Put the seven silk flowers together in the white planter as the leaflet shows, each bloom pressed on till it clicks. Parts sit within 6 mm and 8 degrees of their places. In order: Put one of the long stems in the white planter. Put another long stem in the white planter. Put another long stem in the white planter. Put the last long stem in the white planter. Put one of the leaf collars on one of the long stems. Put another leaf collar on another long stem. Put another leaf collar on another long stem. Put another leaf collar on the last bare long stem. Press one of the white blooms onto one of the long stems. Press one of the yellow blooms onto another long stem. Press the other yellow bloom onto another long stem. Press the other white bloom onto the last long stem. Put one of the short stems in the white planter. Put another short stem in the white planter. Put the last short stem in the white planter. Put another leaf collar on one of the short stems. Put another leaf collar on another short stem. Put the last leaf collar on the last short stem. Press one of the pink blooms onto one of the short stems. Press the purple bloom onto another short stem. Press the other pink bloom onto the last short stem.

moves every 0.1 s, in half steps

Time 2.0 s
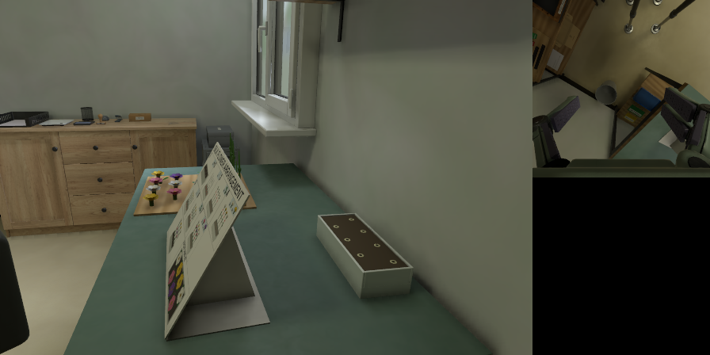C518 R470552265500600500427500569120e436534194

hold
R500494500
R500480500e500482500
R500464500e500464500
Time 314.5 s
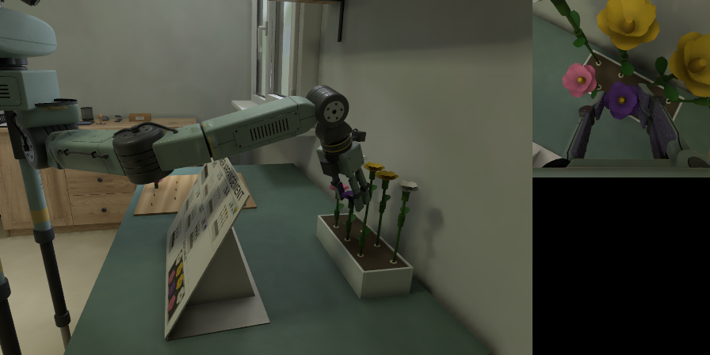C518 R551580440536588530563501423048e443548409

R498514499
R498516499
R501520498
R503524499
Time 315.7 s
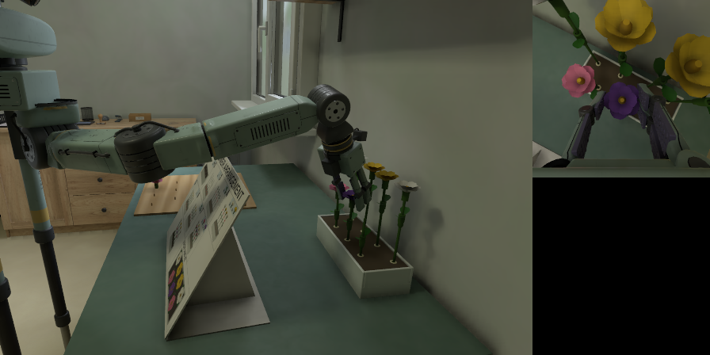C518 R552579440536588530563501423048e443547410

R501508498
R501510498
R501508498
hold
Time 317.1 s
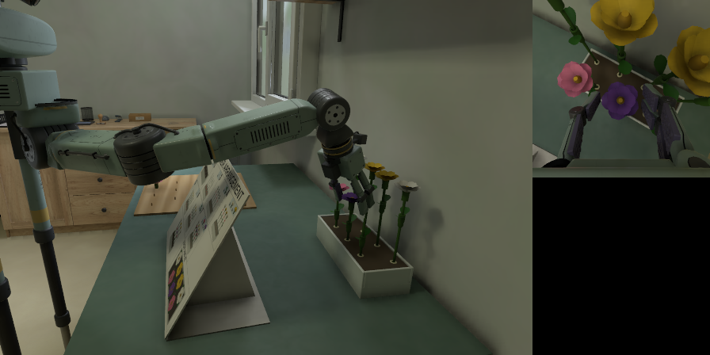C518 R552581440536588530563501423066e443548410

R500498500
R498488499
R495476496
R491462495
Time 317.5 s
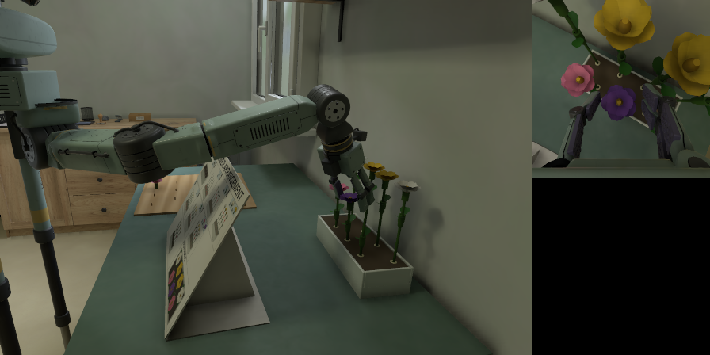C518 R552578439536588530563501423066e443547410

R485458499
R475462517
R464474536
R454484560
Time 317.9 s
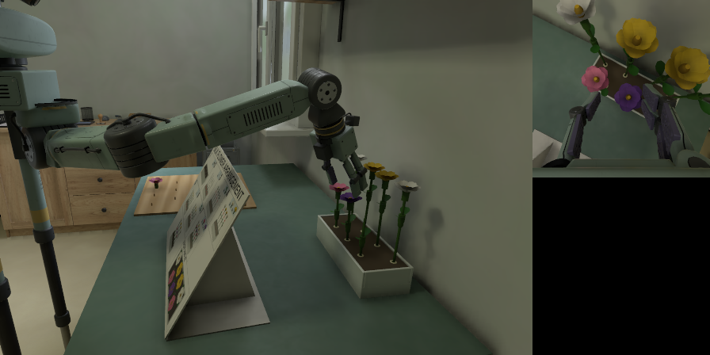C518 R546570443536588530563501423066e440544406

R442488575
R438488582500502500500e481504476
R434486585
R434488585501502503500
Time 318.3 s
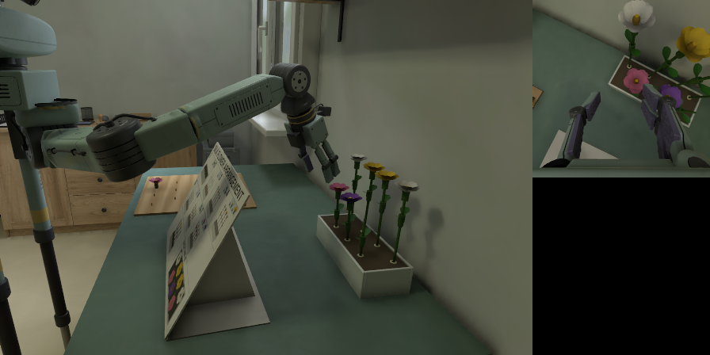C518 R533567460537588529562500422066e435543401

R432488586501502503500
R429490588502502501500
R429492583502502501500
R427494583499504502500
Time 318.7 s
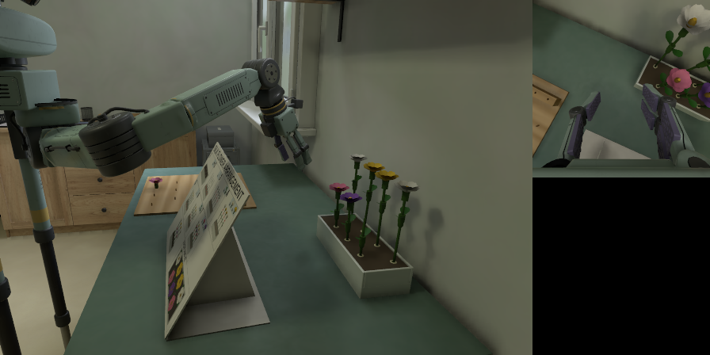C518 R518565478538588529560500420066e434540400

R425496582499504502500
R424498579502504501500
R422498577502504501500
R423498577
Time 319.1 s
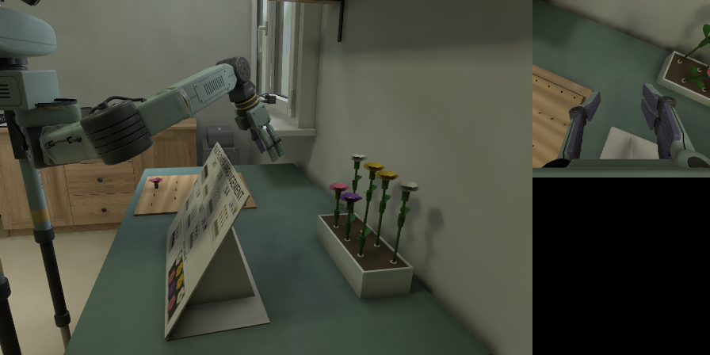C518 R503565493539588527558500418066e435535402

R423500575499504502500
R419504576499504502500
R420506572500504500500e521480537
R418510571502504501500e522480539
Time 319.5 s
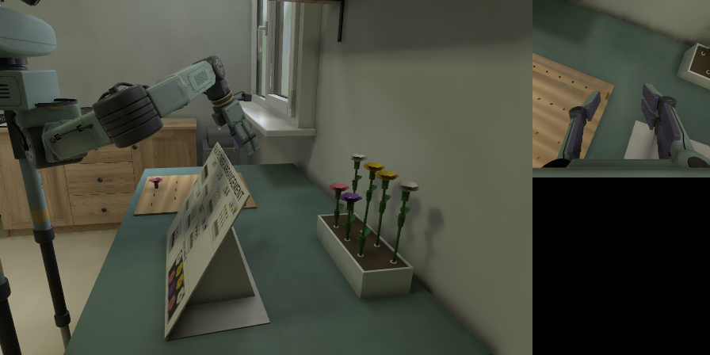C518 R483565511540588525555500416066e438529409

R417516569502504501500e521476543
R414522563500504500500
R413528561499504502500
R415534557499504502500e534500561
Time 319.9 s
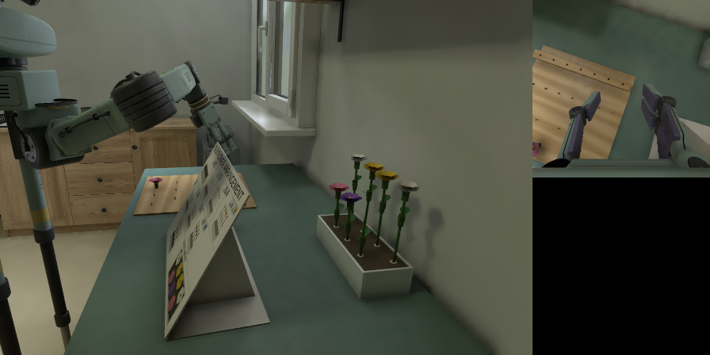C518 R464570525541588524551500414066e443524420

R413538555500504500500e543520570
R411540554502504501500
R414540553
R413540550499502502500e523492593
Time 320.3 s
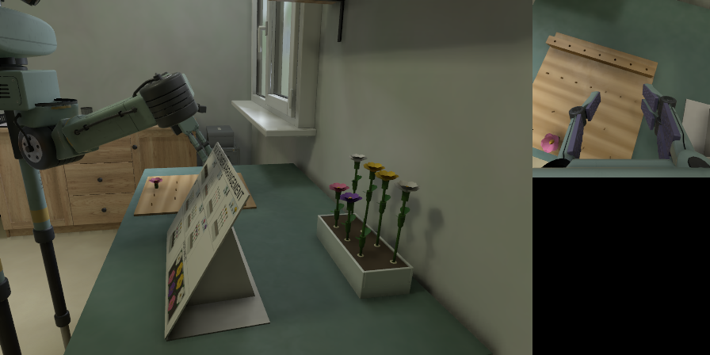C518 R445578536541588523549500413066e450524436

R415540551499504502500e531522606
R414540553e525522612
R415542551500502500500e511508614
R415538551
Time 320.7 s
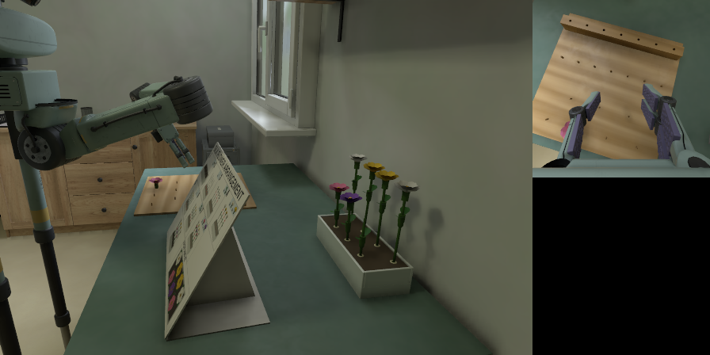C518 R426587547542588522547500412066e454527461

R412540552
R414540553
R415540549
R422536543
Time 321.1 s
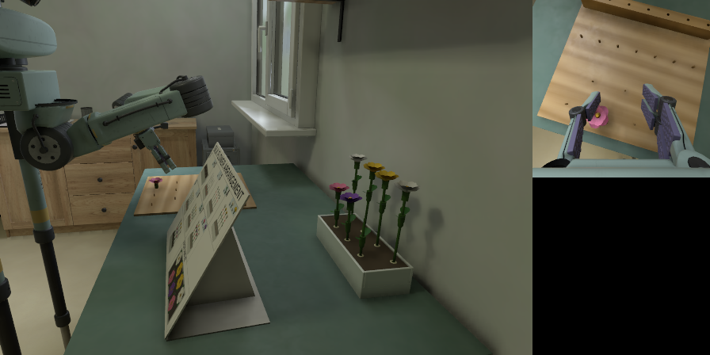C518 R407596558542588522546500411066e450527487

R434530538
R455520527
R473512516
R487506508
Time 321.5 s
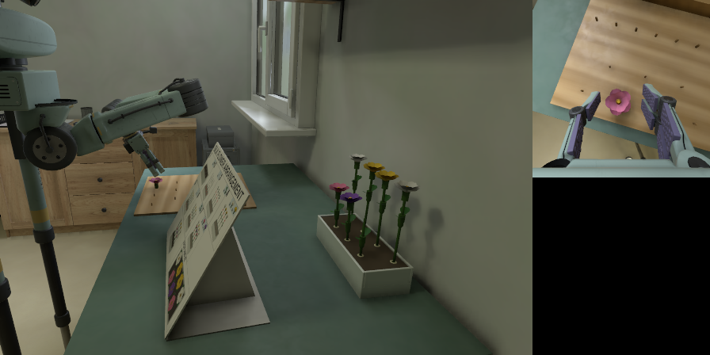C518 R397601564542588522547500411066e445529501

hold
hold
R500500500
hold
hold
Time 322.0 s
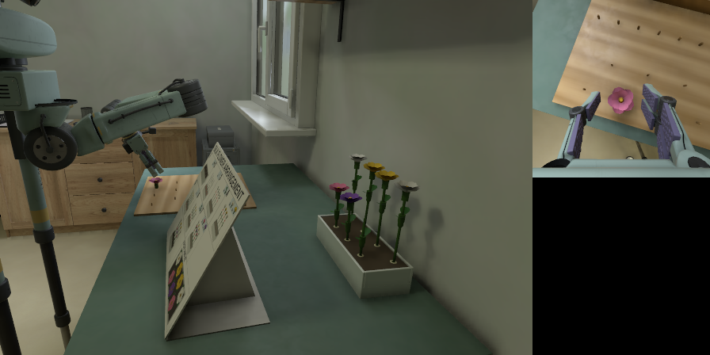C518 R396601564541588522547500412066e444530502

R500510500
R499520502
R499530502
R499534502
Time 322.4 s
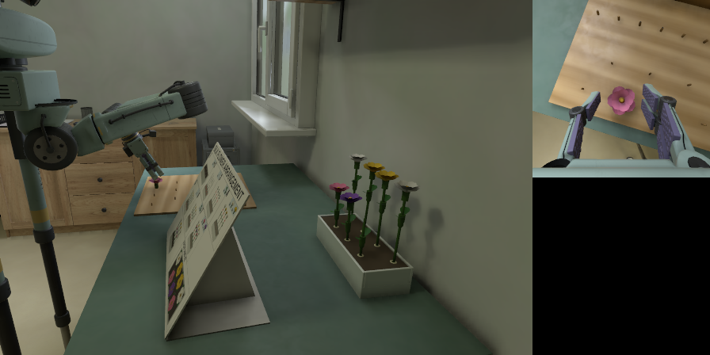C518 R396605565541588522547500412066e444532503

R500536500
R500532500
R500528500
R498522499
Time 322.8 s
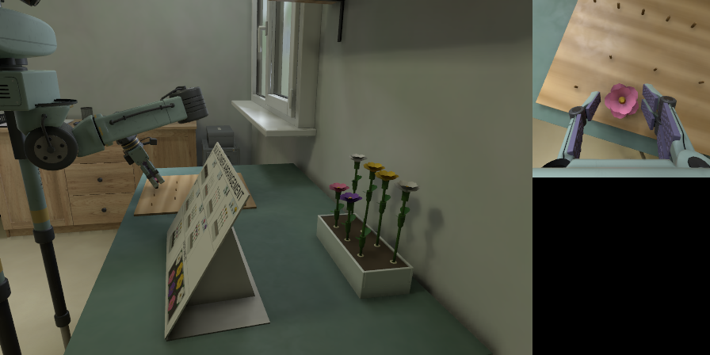C518 R396613565542588522547500412066e445535505

R500512500
hold
hold
R500500500500500500460
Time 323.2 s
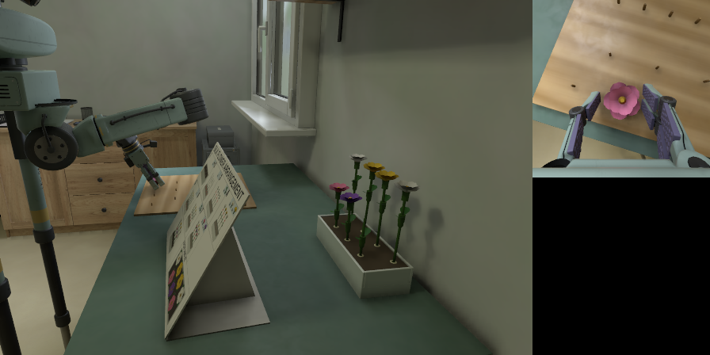C518 R396614565541588522547500412066e445536505

R500500500500500500460
R500500500500500500460
R500500500500500500460
R500500500500500500460
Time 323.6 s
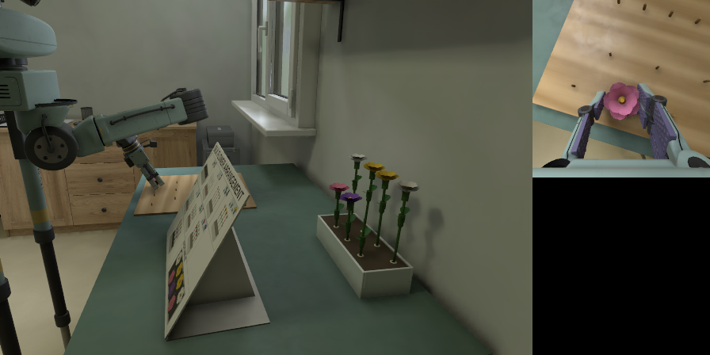C518 R395614565541588522547500412049e445536505

R500500500500500500490
R500500500500500500490
R500500500500500500490
hold
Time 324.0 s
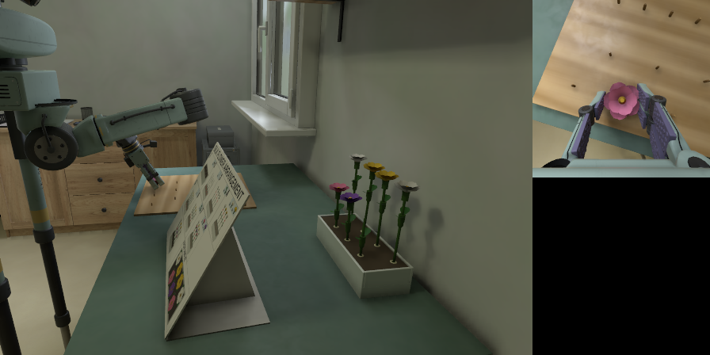C518 R395614565541588522547500412048e445536505

hold
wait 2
R500486500
R500472500
R503460497
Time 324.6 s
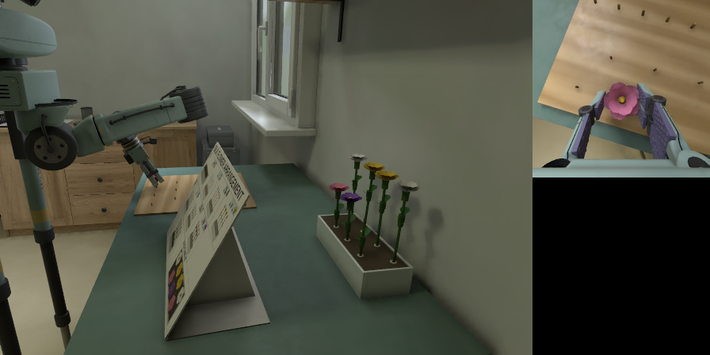C518 R396610565541588522547500412048e445535505

R511452491
R531454479
R551460463500502500500
R569462448500506500500
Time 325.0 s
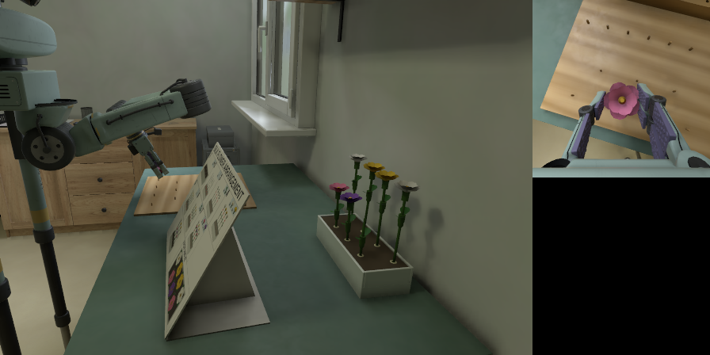C518 R404600559541588522546500411048e448529494

R580460441500510500500
R582460440500512500500
R585460438498512499500
R586460437498514499500
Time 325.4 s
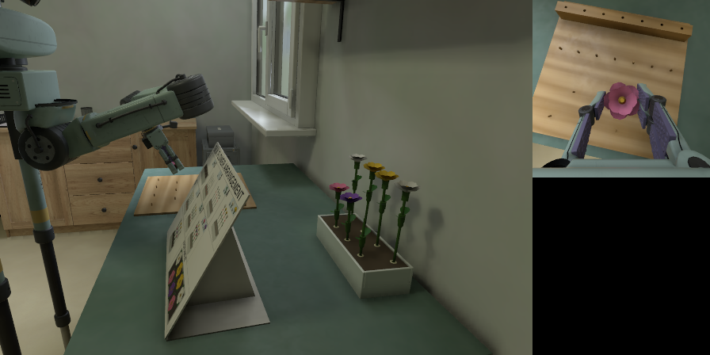C518 R422591546543589518538501408048e453526469

R585460438500518500500
R582460440500520500500e492496402
R583458438499520497500e488500407
R583460438499522497500
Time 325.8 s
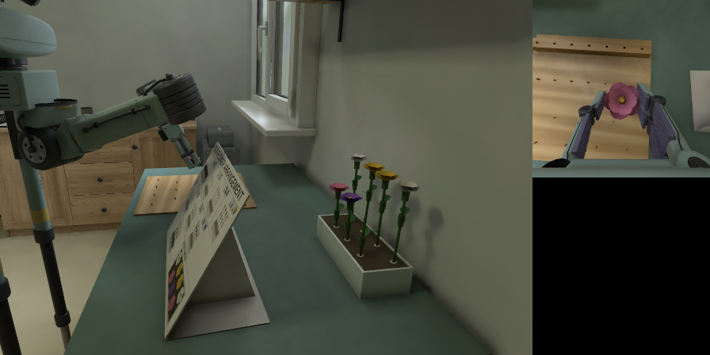C518 R440582532545588512525501403048e452525445

R585460438498522499500
R586458437500524500500
R584458436500524500500
R583460438500524500500
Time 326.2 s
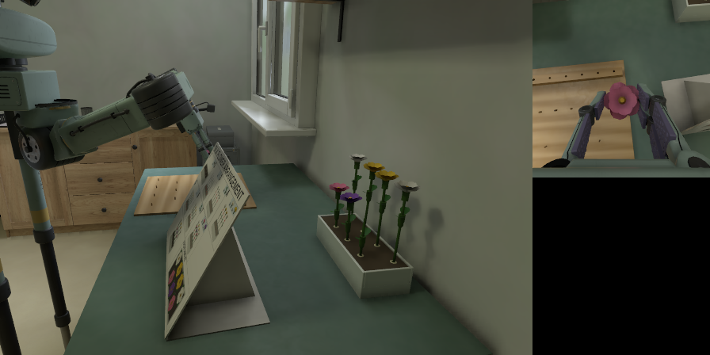C518 R459573519546589504507501400048e447525429

R585460438498526499500
R583462438499526497500
R582466433499524497500
R581480426501524498500
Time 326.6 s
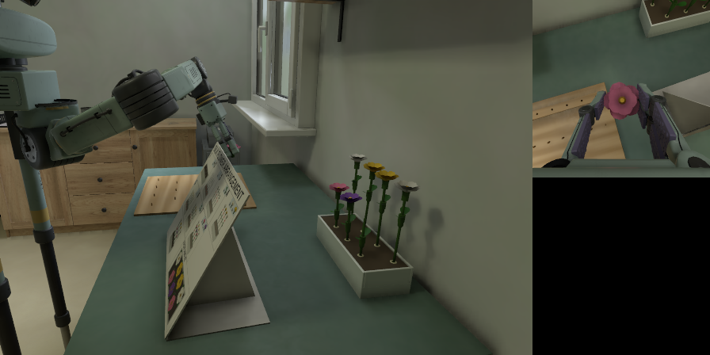C518 R475567507546589496491500400048e442523419

R577494419501524498500
R570504414501522498500e480518459
R565506410498522499500
R564510408500522500500
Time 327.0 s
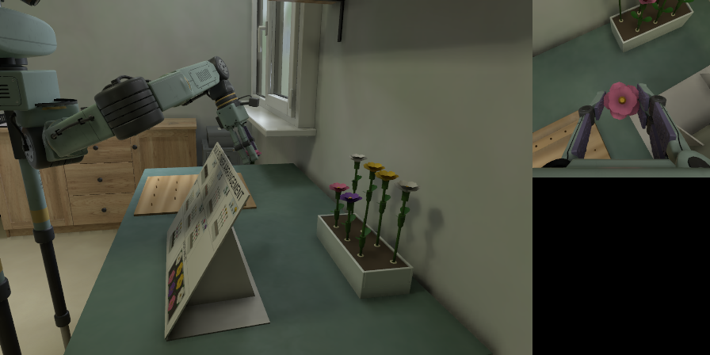C518 R491566489545589489474501403048e438527410

R564508408501520498500
R563508410501518498500
R564508408498516499500
R564508408498514499500
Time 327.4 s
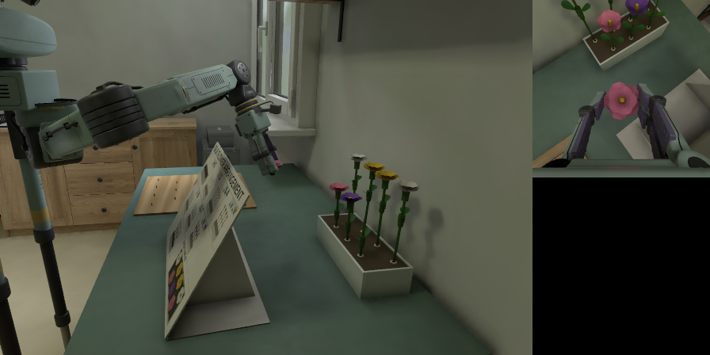C518 R507568466542589482460501408048e433529403

R564508408500512500500
R563508410501510498500
R565508410499508497500
R566508408
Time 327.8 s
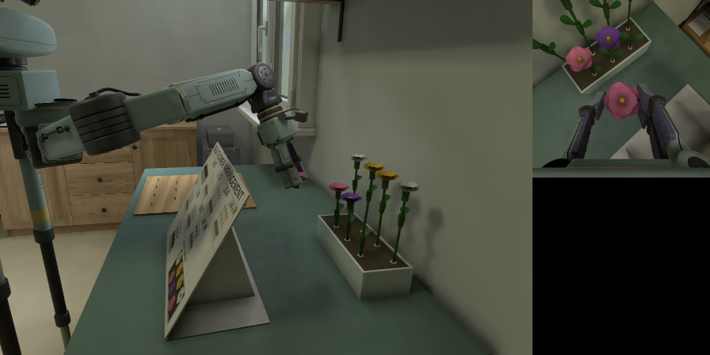C518 R519570449541589479454501411048e431532399

R562508412
R558506418
R549504432501500498500
R535504453
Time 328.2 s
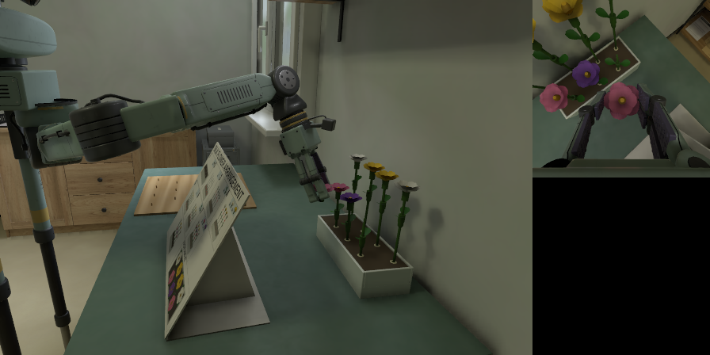C518 R533572430541589479453501412048e431535398

R520502473
R510500489
R505500498
hold
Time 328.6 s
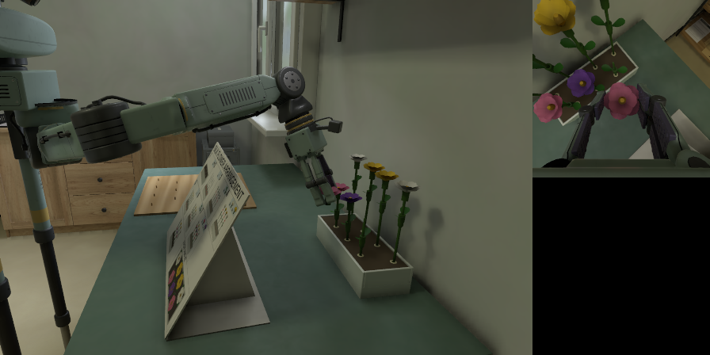C518 R535572427542589479453501412048e431536398

hold
hold
R509500499
R521502495500498500500
R539506490500494500500
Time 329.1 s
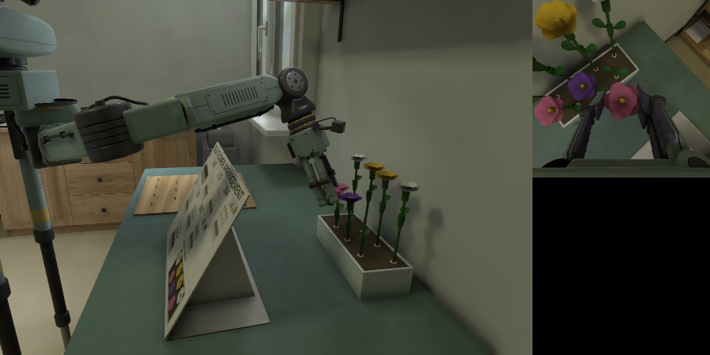C518 R537572427541589480454501411048e433536400

R556508486498492499500
R565508482498492499500
R563506484499492497500
R549506487
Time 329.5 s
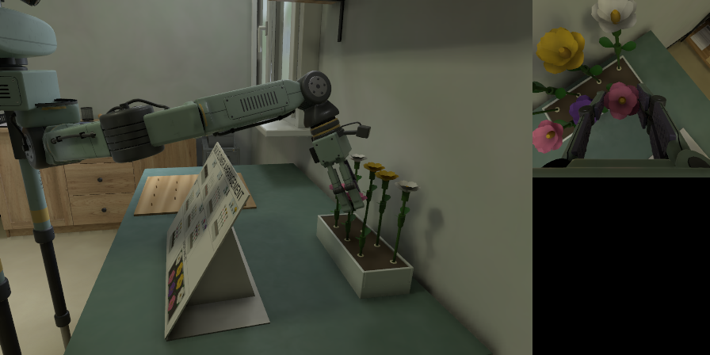C518 R550574424542589482459501409048e440538408

R533510490
R517512495
R507512498500500500500
R503512499
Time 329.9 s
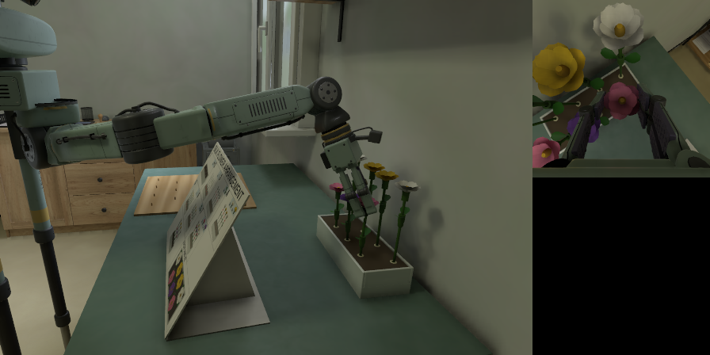C518 R555576422543588482460501408048e442539411

R500514500
R500512500
R500510500
hold
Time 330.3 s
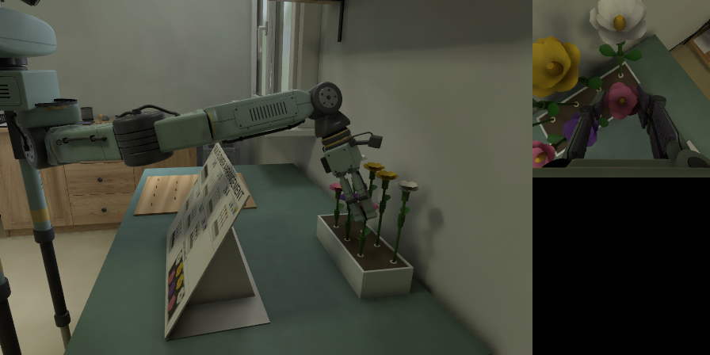C518 R555578422543589482460501408048e442540411

hold
hold
R500506500
R500510500
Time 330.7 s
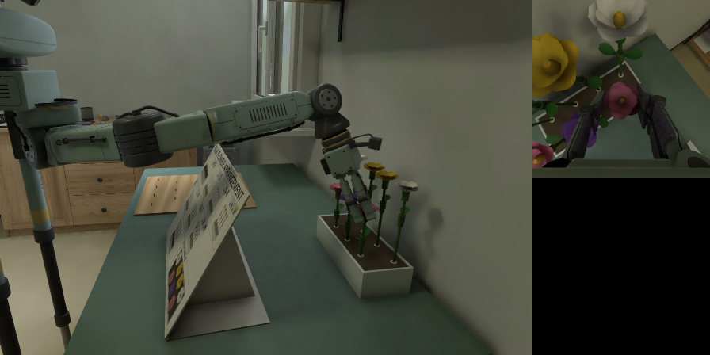C518 R555579422543589482460501408048e442541410

R500516500
R500516500
R500520500
R502524501
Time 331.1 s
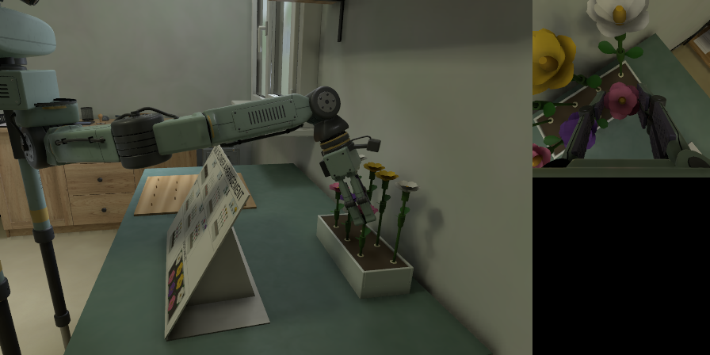C518 R555580422544588482460501408048e442541410

hold
R500522500
hold
hold
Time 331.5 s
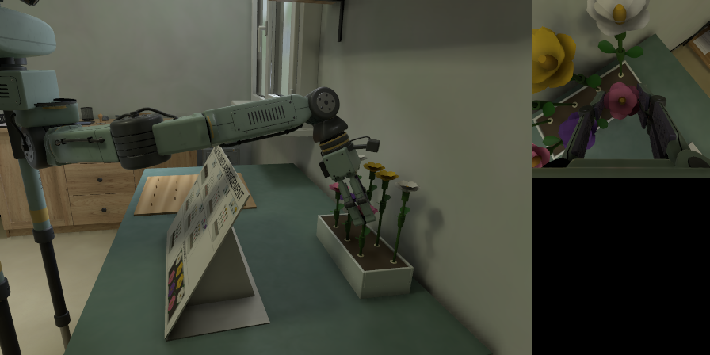C518 R555581422544588481460501408048e442542410

R499506496
R498490495
R499488496
hold
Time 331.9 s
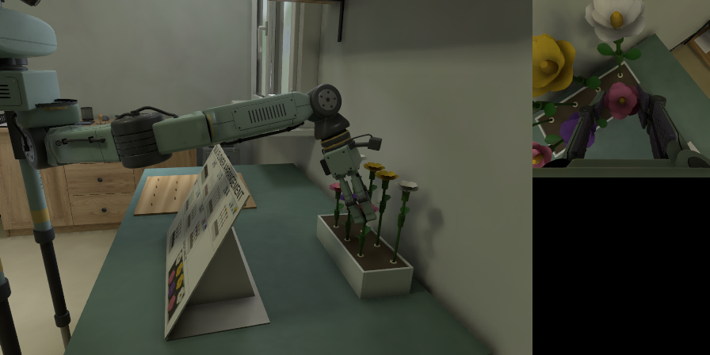C518 R555579422543588482460501408048e442541410

R498500499
R498506499
R498510499
R498508499
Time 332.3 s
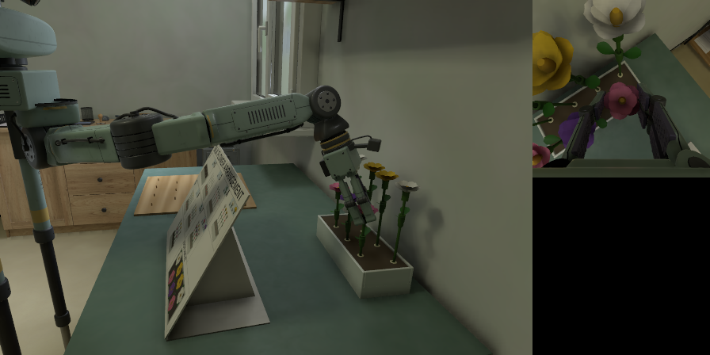C518 R555580422544588482460501408048e442541409

hold
R498502499
hold
R500502500499500502510
R500502500499500502503
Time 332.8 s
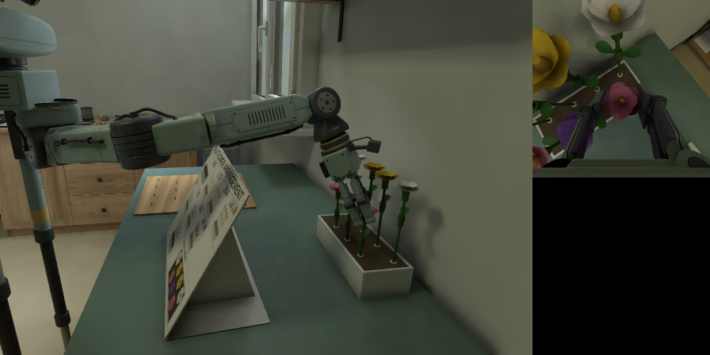C518 R555581421543588482460501408052e442541409

R500500500499500502504
hold
R499498502500500500514
hold
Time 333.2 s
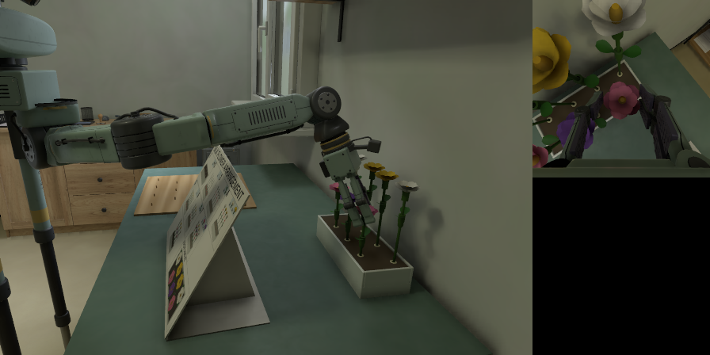C518 R554581422543589482460501408061e442541410

R500500500
hold
R500498500
R497490501
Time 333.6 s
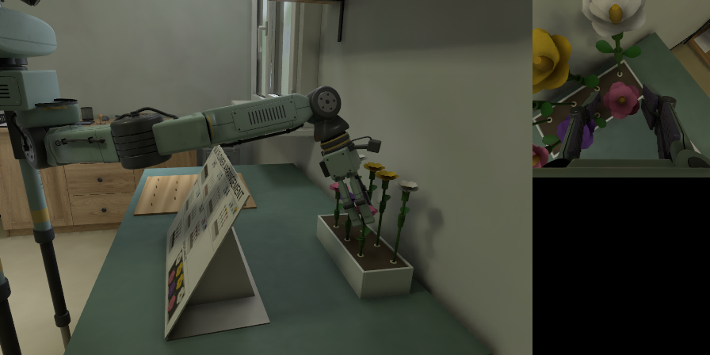C518 R554580422543589482460501408066e442541409

R495478502
R490462503
R489450509
R484444522498502499500
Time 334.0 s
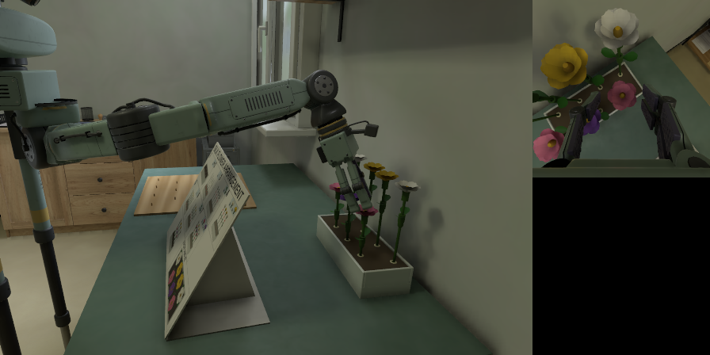C518 R552571423543588482460501409066e441537409

R482440538497506497495
R478436558496512494500e498470512
R475438572494516492500
R478444571495518490500
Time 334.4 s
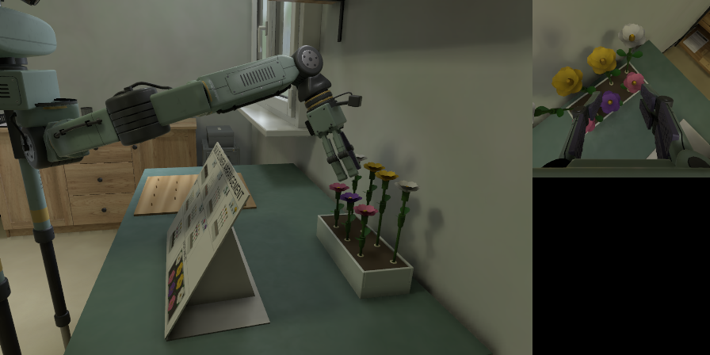C518 R547558436546585475451500413061e441530412

R484454558494516492500
R497472539496512494500
R514484528496510494500
R538494524495510496500
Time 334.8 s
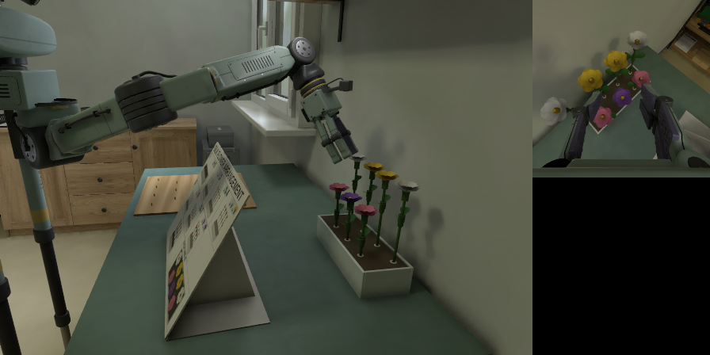C518 R548552444547582467443500418061e443525418

R558498527495510496500
R570500531498508495500
R569500528498506495500
R553498518
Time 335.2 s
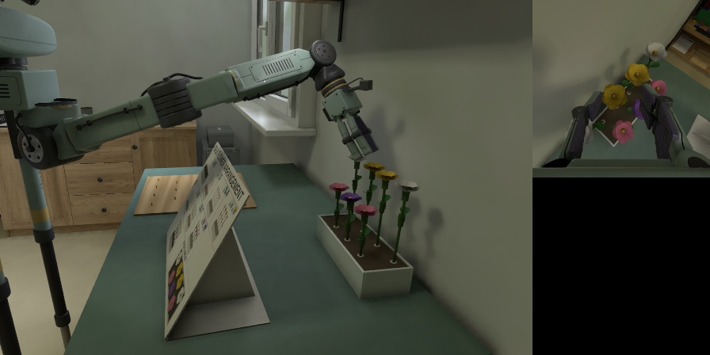C518 R562552451547580463439500421061e451527438

R533500509
R516500501
R508500501
hold
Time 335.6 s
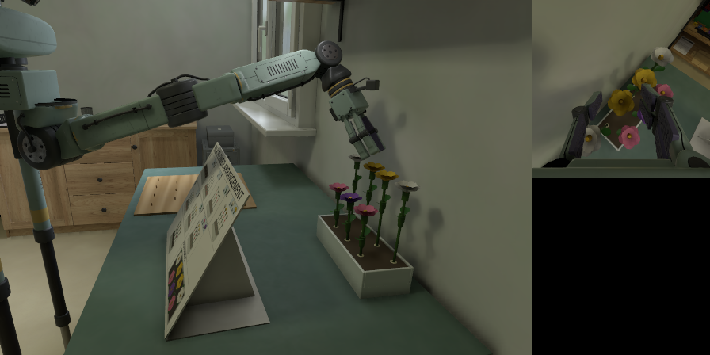C518 R565552451547580463439500421061e453527446

hold
hold
R501508498500504500500
R503518499500508500500
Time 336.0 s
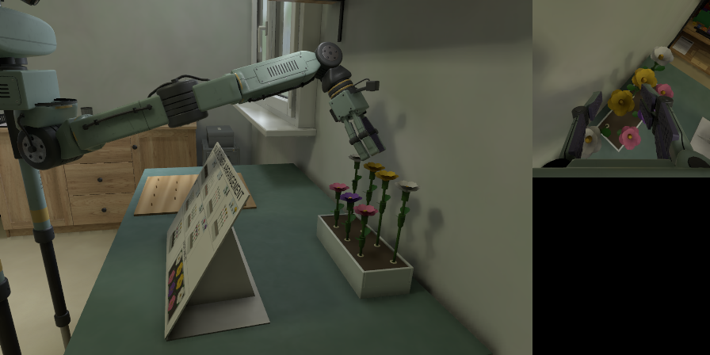C518 R565552451547580462438500422061e454528446

R502528501500510500500
R503534499500510500500
R503534499500506500500
R500536500
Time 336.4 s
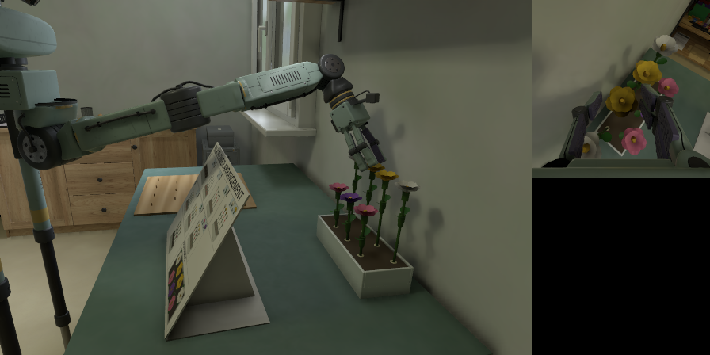C518 R566560451545580459433500426061e455531448

R500532500
R500524500
R500512500
hold
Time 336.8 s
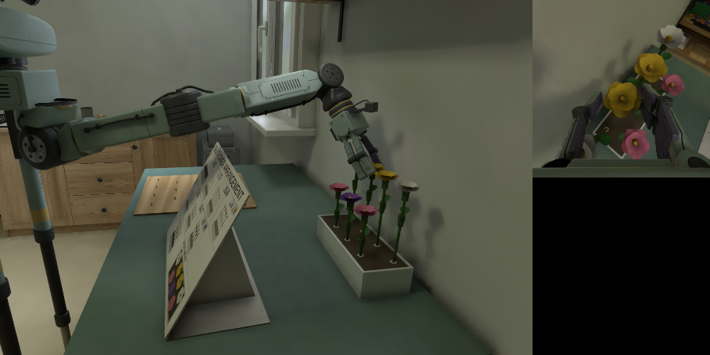C518 R566564451545580459433500426061e455533445

hold
R500502500500500500460
R499502502500500500460
R500500500500500500460
R500498500500500500460
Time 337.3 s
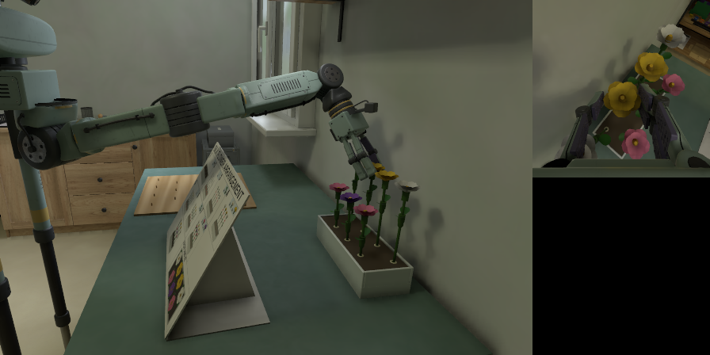C518 R566565451545580459433500426055e455533445

R500500500500500500460
R500500500500500500490
R500500500500500500490
R500500500500500500490
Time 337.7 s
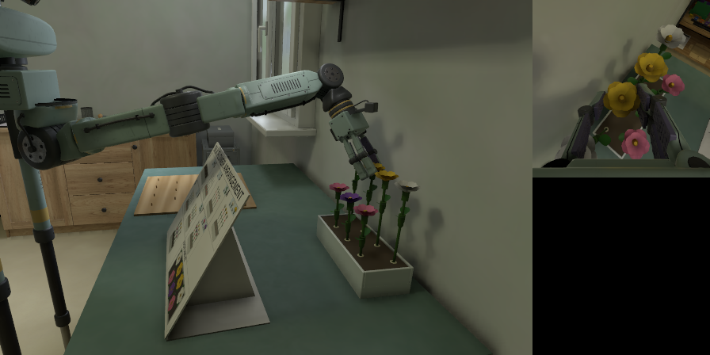C518 R566565451545580459433500426050e455533445

hold
hold
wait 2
R492492504496500499500
R487486506493500495500
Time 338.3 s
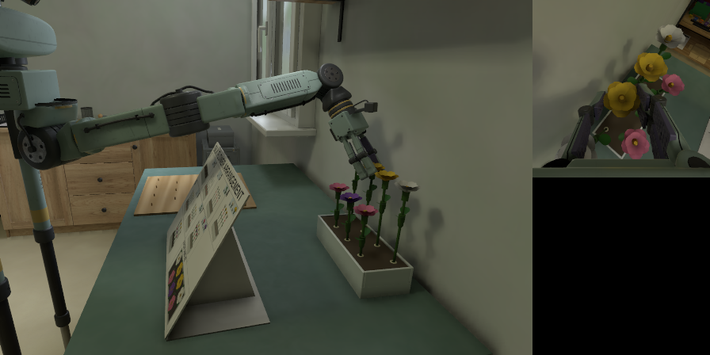C518 R565564451545579459433500426049e455533444

hold
R496498501
R498504499
R498506499
